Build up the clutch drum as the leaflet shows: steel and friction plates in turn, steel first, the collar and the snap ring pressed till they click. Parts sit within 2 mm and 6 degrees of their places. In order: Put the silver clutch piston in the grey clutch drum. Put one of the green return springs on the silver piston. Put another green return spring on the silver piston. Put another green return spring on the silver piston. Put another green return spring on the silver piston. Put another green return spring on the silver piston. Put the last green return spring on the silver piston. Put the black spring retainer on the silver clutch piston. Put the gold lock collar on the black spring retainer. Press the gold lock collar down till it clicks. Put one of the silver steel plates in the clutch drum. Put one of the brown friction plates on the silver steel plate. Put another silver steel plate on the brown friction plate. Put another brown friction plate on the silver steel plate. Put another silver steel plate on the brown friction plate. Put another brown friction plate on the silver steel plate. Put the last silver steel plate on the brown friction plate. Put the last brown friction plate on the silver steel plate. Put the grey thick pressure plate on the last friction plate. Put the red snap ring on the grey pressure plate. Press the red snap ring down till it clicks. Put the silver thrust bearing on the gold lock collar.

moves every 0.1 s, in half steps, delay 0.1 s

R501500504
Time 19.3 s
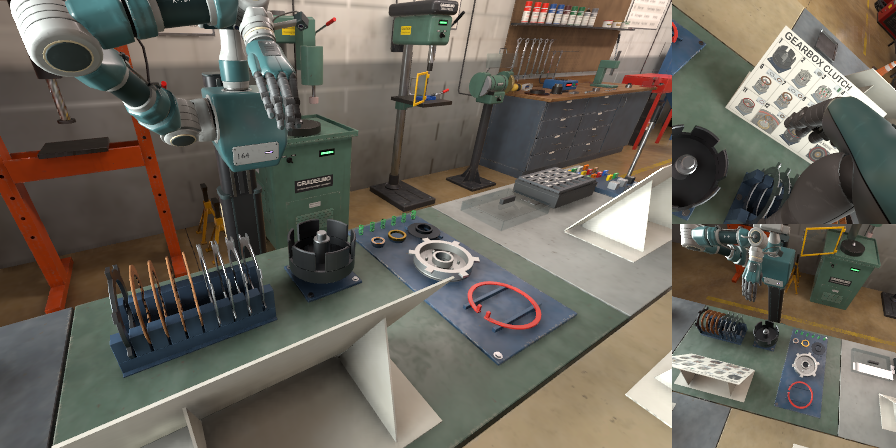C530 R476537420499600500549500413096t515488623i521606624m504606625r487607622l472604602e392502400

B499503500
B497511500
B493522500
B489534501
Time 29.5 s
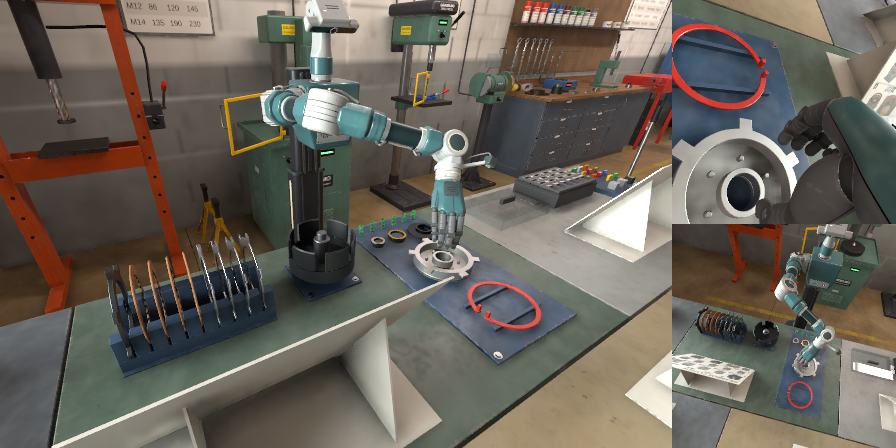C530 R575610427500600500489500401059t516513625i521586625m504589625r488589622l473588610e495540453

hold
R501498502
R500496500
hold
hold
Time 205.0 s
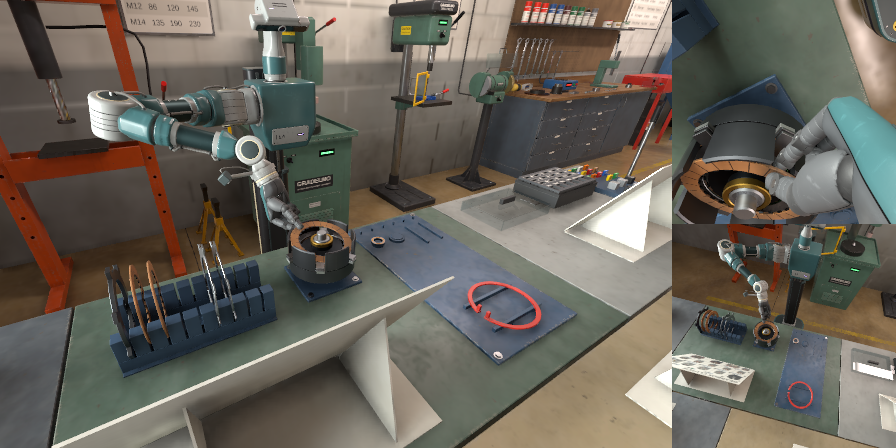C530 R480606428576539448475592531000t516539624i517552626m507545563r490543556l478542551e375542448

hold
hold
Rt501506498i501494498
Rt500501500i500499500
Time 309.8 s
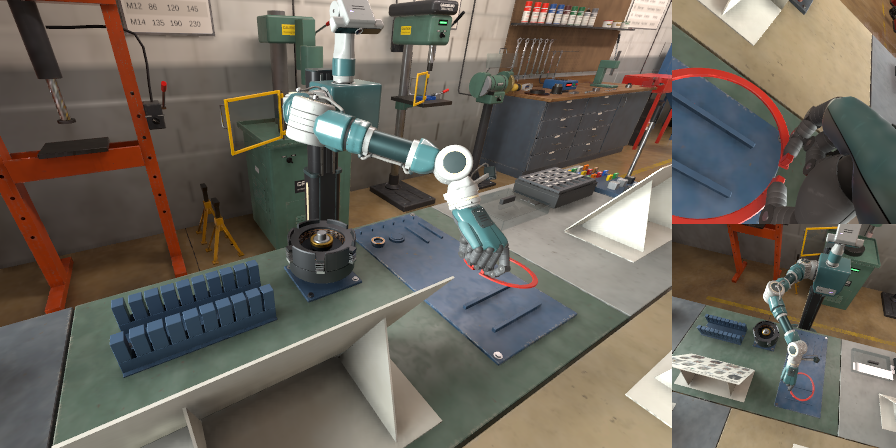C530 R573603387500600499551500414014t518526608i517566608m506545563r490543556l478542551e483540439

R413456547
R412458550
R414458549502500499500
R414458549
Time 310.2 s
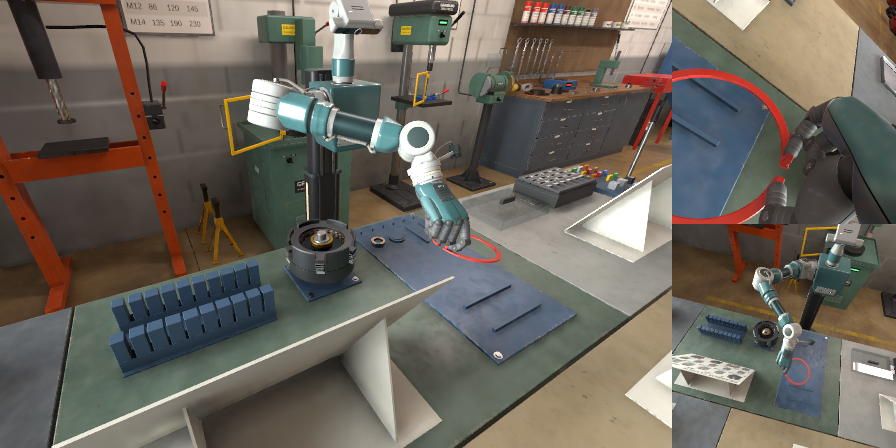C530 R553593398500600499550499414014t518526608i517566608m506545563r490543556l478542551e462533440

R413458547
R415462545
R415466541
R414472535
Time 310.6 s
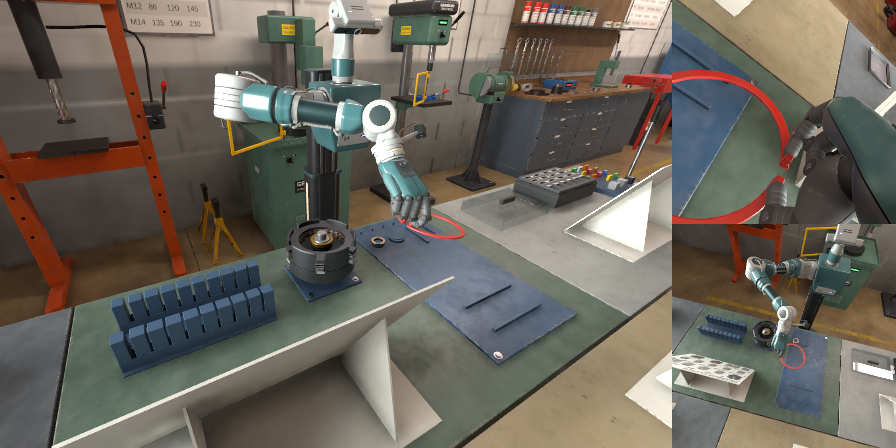C530 R537587405500600499550499414014t518526608i517566608m506545563r490543556l478542551e443532445

R410478528
R407484522
R406490518e417520548
R406496512
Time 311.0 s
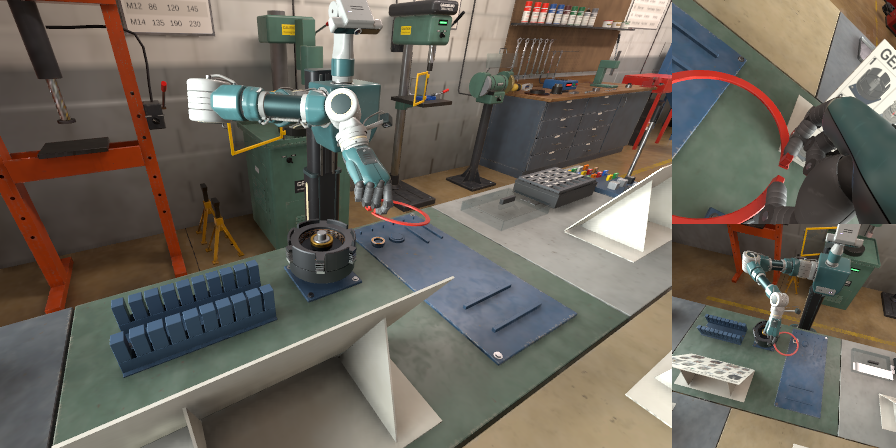C530 R516583410500600500550499414014t518526608i517566608m506545563r490543556l478542551e425535454

R407500508
R406502506
R407502508
R407502508
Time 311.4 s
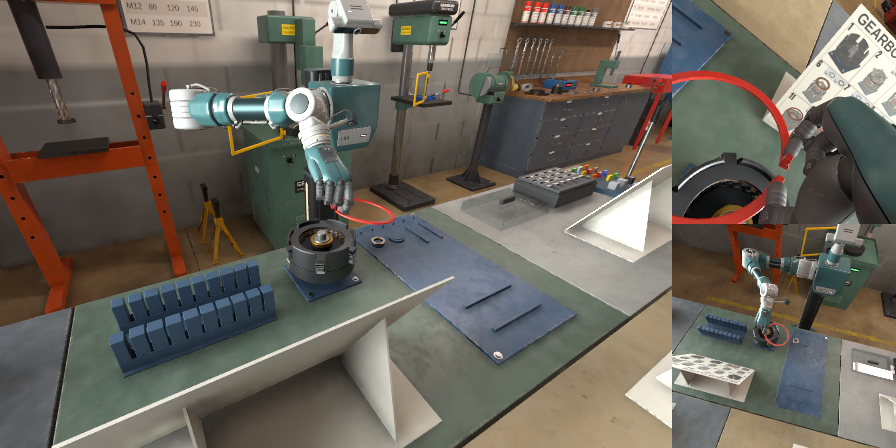C530 R499584410500600500550500414014t519526608i517566608m506545563r490543556l478542551e411543466

R407502508t501526485
R408502505
R429502506
R464500503
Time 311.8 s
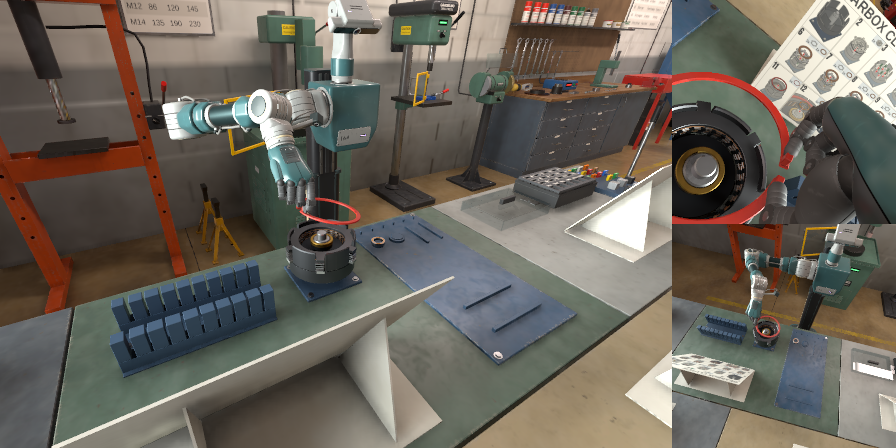C530 R481584411500600499550499414014t518526608i517566608m506545563r490543556l478542551e401552478

hold
hold
hold
R499498504
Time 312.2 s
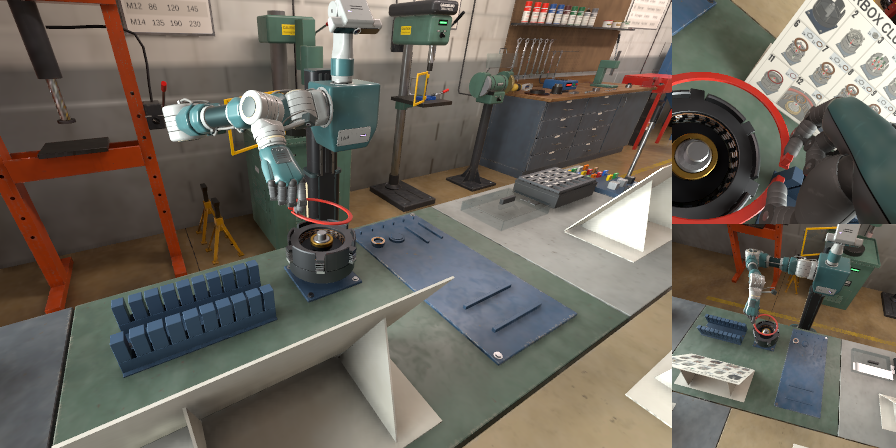C530 R480584411500600500550500414014t518526608i517566608m506545563r490543556l478542551e401553478

R499500504
R499516498
R498536494500498500500
R497546490
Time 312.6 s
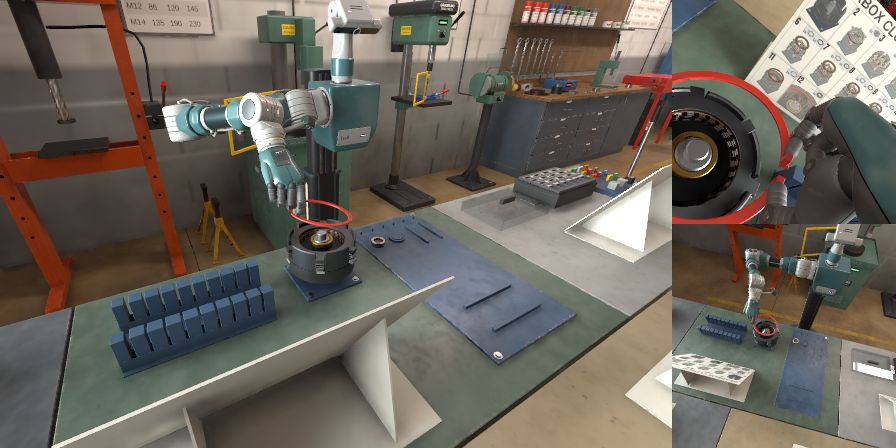C530 R480588410500600500551500414014t518526608i517566608m506545563r490543556l478542551e401553479

R498546492500496500500
R499540496
R501534502
R501520504
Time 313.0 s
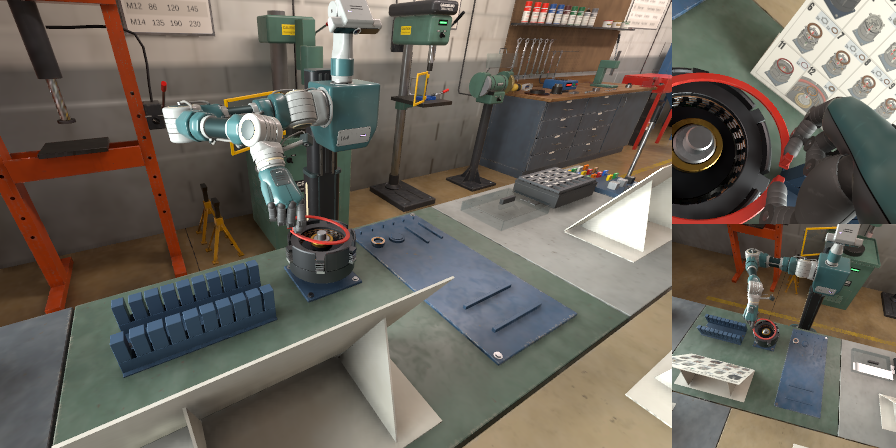C530 R479597408500600500552500415014t518526608i517566608m506545563r490543556l478542551e400553479

hold
hold
hold
R507504502
R511512503499498498500
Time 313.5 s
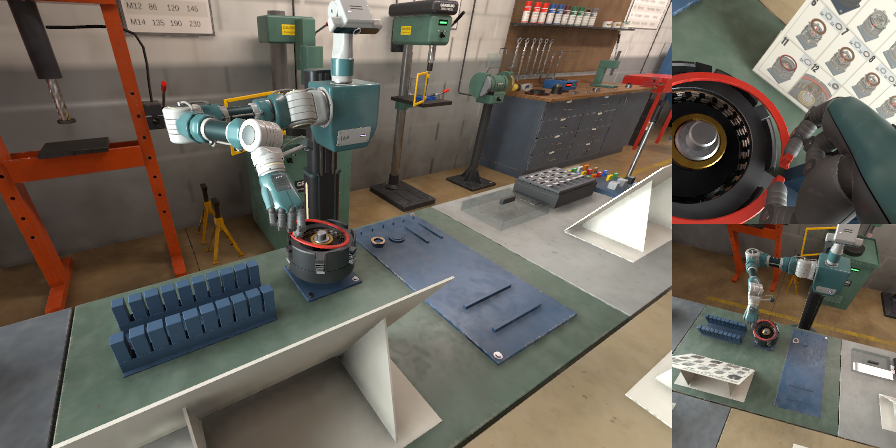C530 R480598409500600500552500415014t518526608i517566608m506545563r490543556l478542551e401553479

R511518503
R505520505
R501518504
R501516504
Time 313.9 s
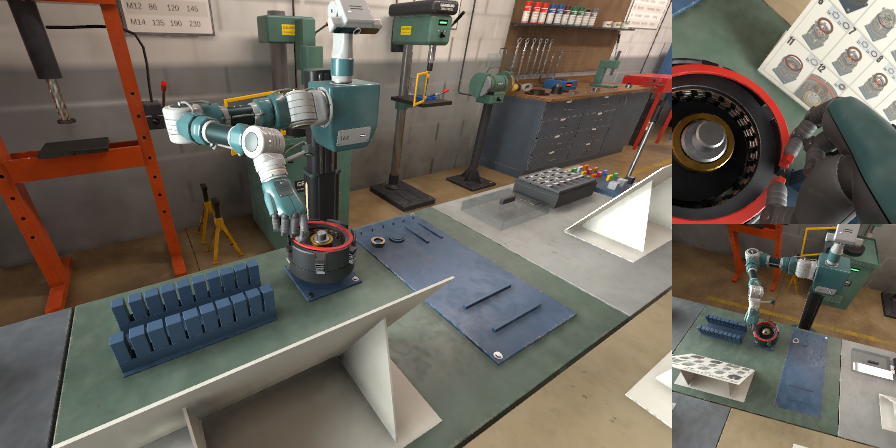C530 R481602409501600500553500415014t518526608i517566608m507545563r490543556l478542551e401553479

R500514500
R500514500
R501510502
hold
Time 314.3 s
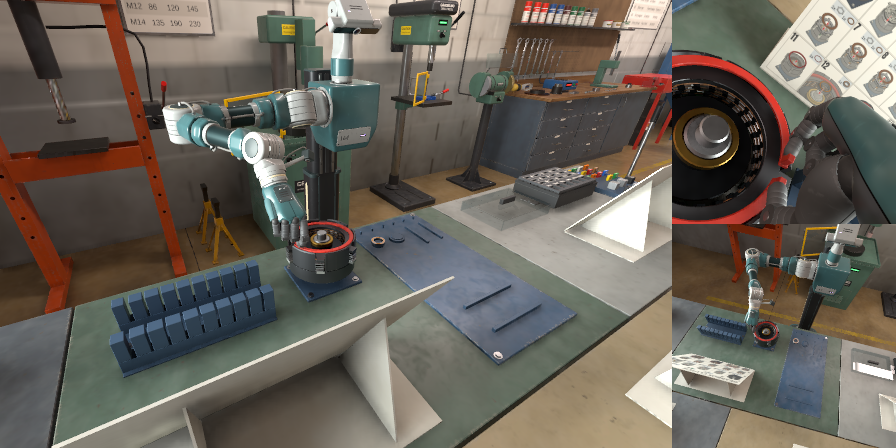C530 R481605409501600500553499415014t518526608i518566608m506545563r490543556l478542551e401553479

hold
hold
R501500502501500502500t500520489i504480489
Rt500507497i501492497
Rt500499500i501500500
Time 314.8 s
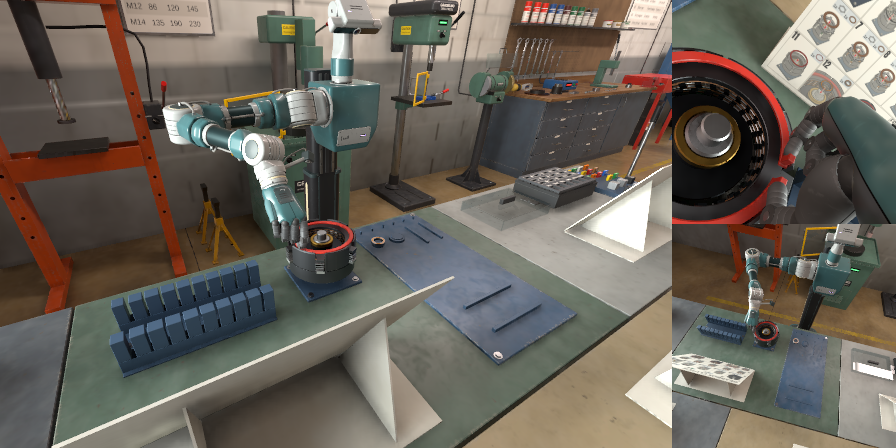C530 R481605409501600500554500416014t517526608i517566609m506545563r490543556l478542551e401553479

Rt500498500i500501499
Rt500497500i500502499
Rt500497500i500502500
Rt499494501i499506500m500499502r500499501l500499501
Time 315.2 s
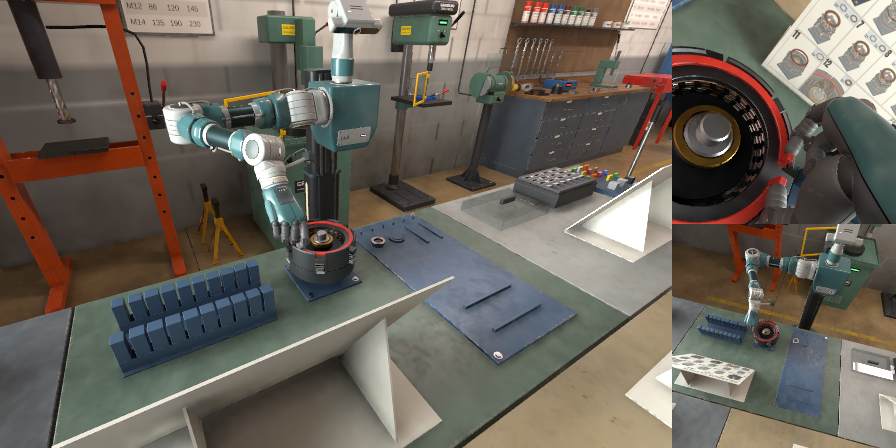C530 R481605408500600500553500415018t518524607i517568608m506545563r490543556l478542551e401553478

Rt496491501i499508500m500499505r500499502
Rt496492499m500498507r500498506l501498505
Rt495493498m500499507r500499504l501499504
Rt498496498i500500499m500500506r500498507l501499506
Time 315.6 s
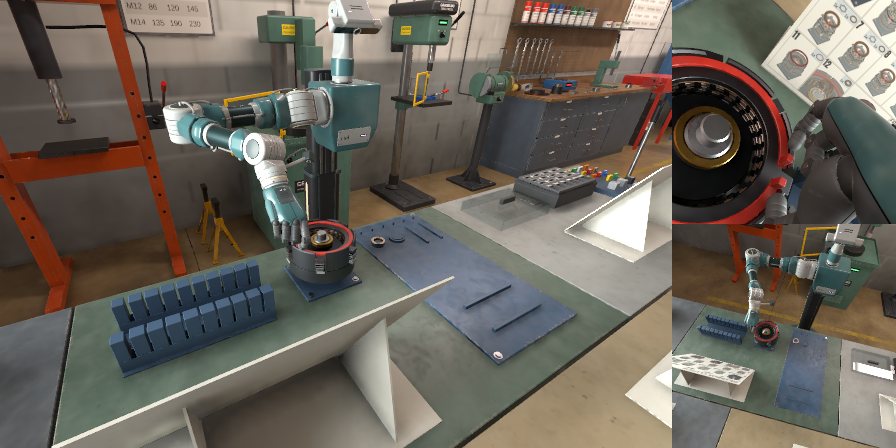C530 R481605408500600500553500415028t514516607i516576608m506543570r490541560l479540555e401553478

Rt500498498r500499505l500499504
R501498504m500501503l500499504
R503480505500502500500t502499498r500500502
R508462506500506500500m500500501
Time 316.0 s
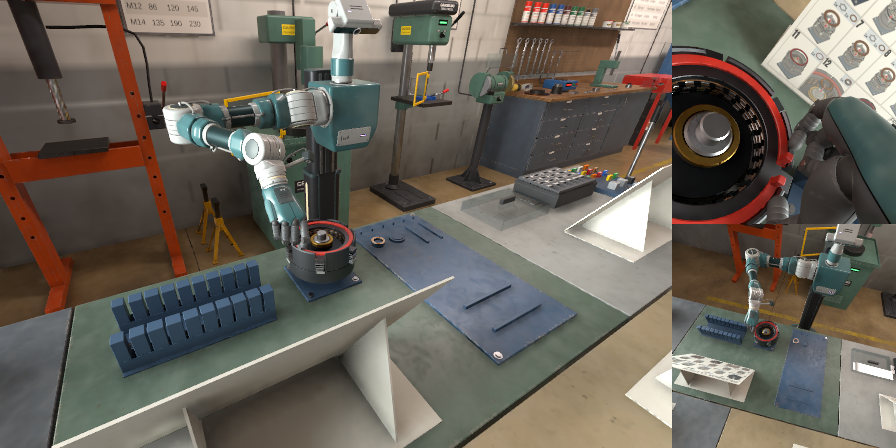C530 R481604409500600500553500415028t514516607i516575607m506544574r490540565l478539559e401553479

R520460513500518500500t502501499
R530474519500530500500t501502500
R537482523500536500500
R538486525500538500500
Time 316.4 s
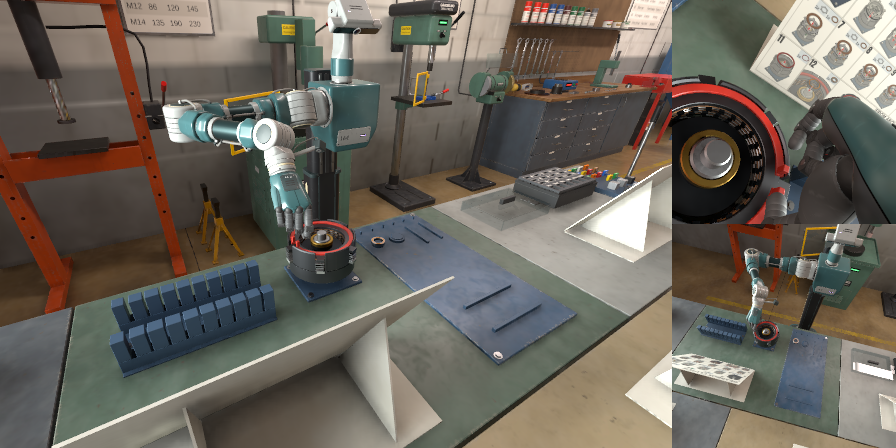C530 R486598412500600500537500407026t516518607i516575607m506544574r490540566l478539560e403551475

R538486525500538500500
R538486525500538500500
R537486523501540502500e542462454
R535486524501536502500
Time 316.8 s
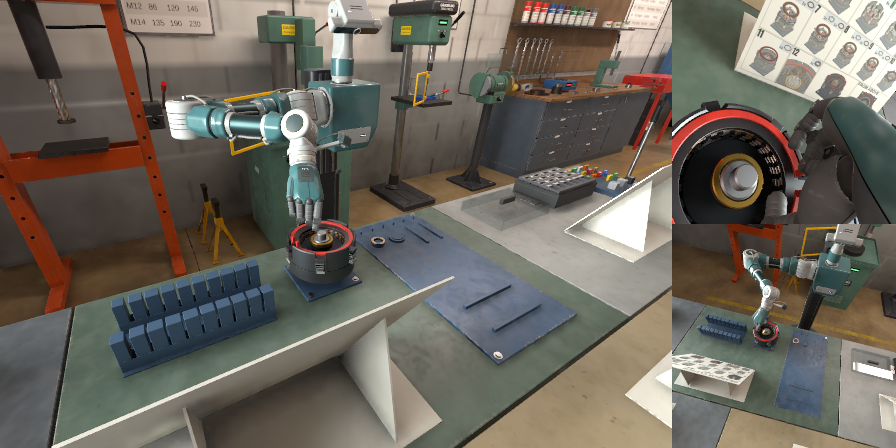C530 R493596416500600501511501401026t516518607i516575607m507544574r490540566l478539560e410546466

R522488515498524501500
hold
hold
hold
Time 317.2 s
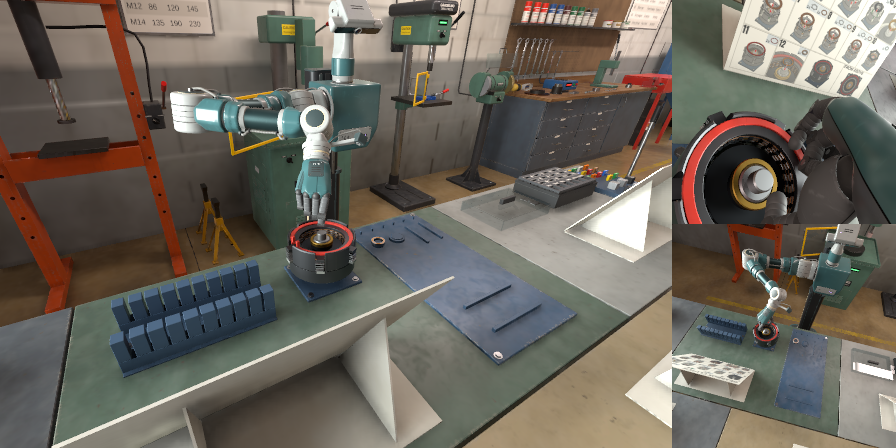C530 R496595418500600500500500400026t516518607i516575607m507544574r490540566l478539560e414543462

Ri500501501
Rt500496505i499507504m499501505r500500501
R503498503t501483512i500525507m498512524r499502514l501499505
Rt501466512i503542503m497546540r496524541l499507529
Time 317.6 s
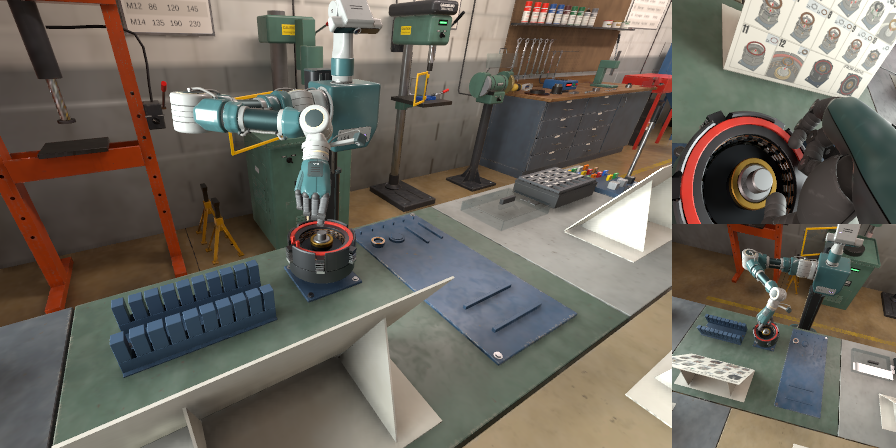C530 R496595418500600500500500400036t516513612i516584612m506545582r490540569l479538561e414543462

Rt499455499i505542497m498577530r494564546l494541545
Rt498462488i505527493m499575508r498587522l488578525
Rt497478487i503514494m501546493r499568499l491578496
Rt499492492r503533489l496548479
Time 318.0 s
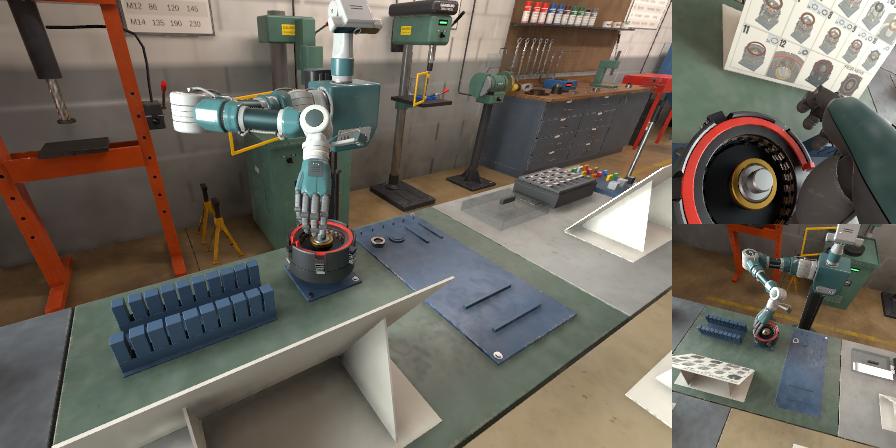C530 R496595418500600500500500400096t515466609i521626608m504626610r486621610l469608599e414543462

Rr501510494l501517485
Rt501502502i500498502m500497503r501498502l503496503
Rt500508507i500492507m500491507r500490508
Rt500512509i500488509m500488509r500488510l502495505
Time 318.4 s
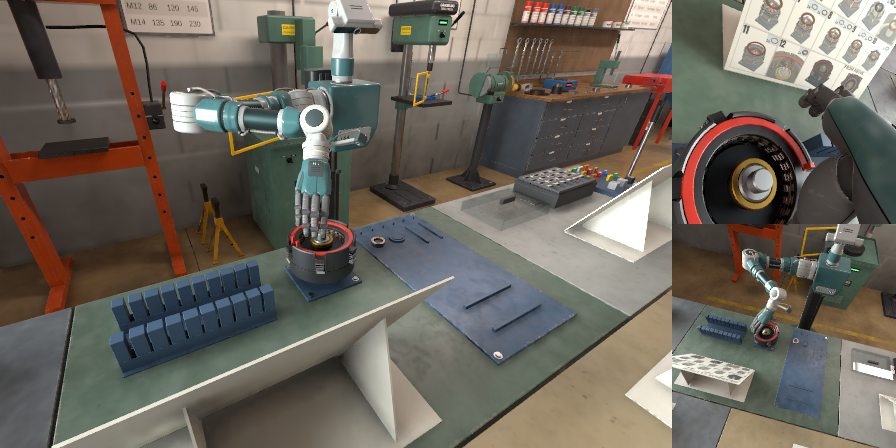C530 R496595418500600500500500400096t515469611i521625611m504624613r487623611l472615594e414543462

Rt500509507i500495504m500497502r500496504l500501499
Rt500507504i500497501m500499500r500498501l500501499
Rt500494497i500500501m500499502r500498501l500499501
Rt500498499i500497503m500496504
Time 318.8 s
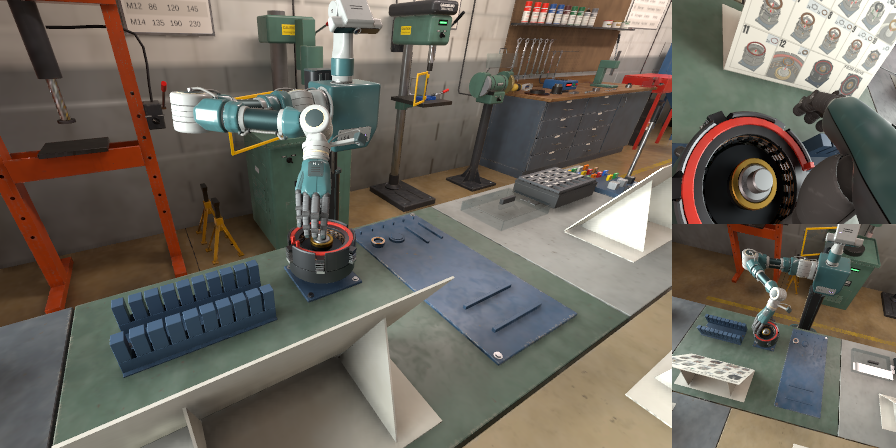C530 R496595418500600500500500400096t515476616i521620615m504621616r487619614l472614595e414543462

Rt500499500
Rt500503501i500497502m500497501
Rt500503501i500498501
Rt500507503i500495502m500497501
Rt500519507i500488504m500494502
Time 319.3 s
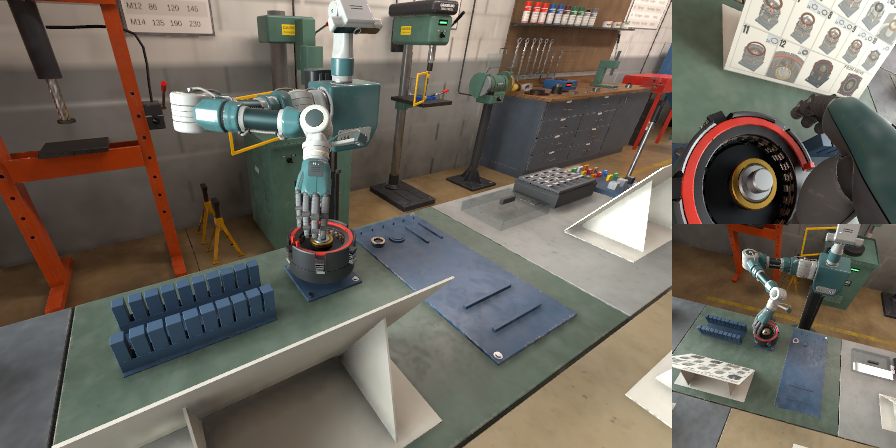C530 R496595418500600500500500400096t515477616i521616618m504616619r487618615l472614595e414543462

R501500504t500501501i500501500m500501500
R503508503t500495498
R503516503
R505520503i500502499m500501500
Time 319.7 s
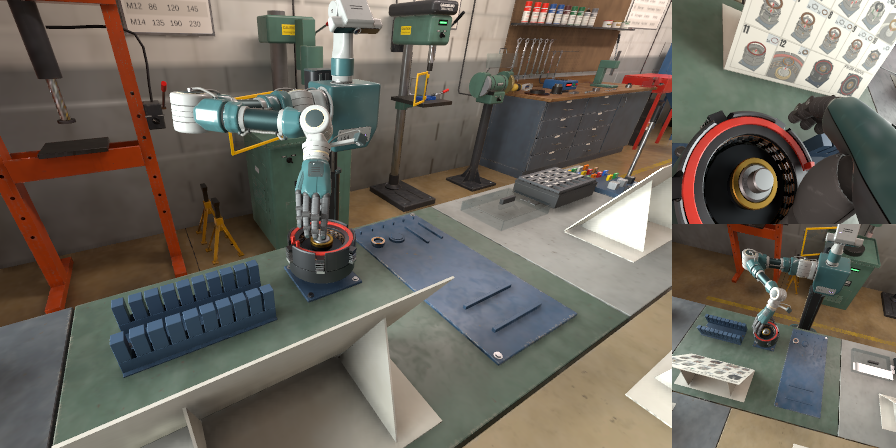C530 R496596418500600500500500400096t515480618i521616618m504617619r487618615l472614595e414543462

R505520503
R505520503
R503520503
R503520503
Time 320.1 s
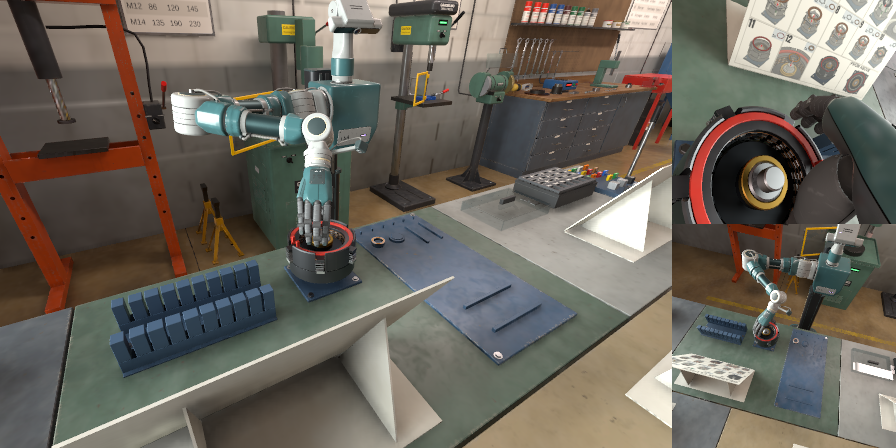C530 R497600418500600500500500400096t515477617i521616618m504617619r487618615l472614595e415544461

R503520503
R503518503
R503516503
R501518504
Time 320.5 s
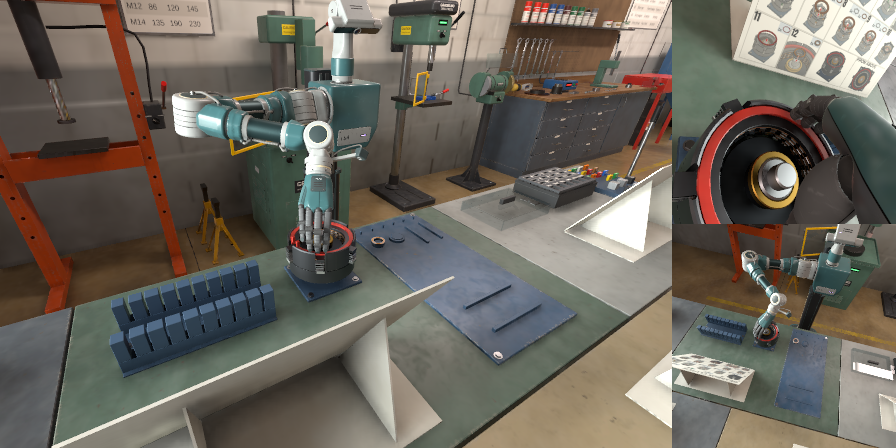C530 R497604418500600500500500400096t515477617i521616618m504617619r487618615l472614595e416544461

R501522502
R501528502
R499534502
R499542502t502500501
